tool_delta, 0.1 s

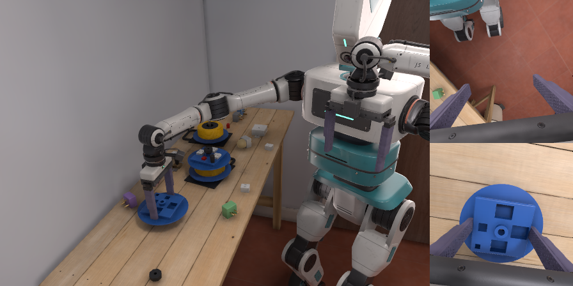R -224 733 961, 0 100 0, -34 0 -94, 112. L 316 470 773, 0 100 0, 65 0 -76, 128. Base. Camera 794, -3 47 88, 100 7 0

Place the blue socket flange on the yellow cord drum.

R499487450500500504490 L500500500 B500500500
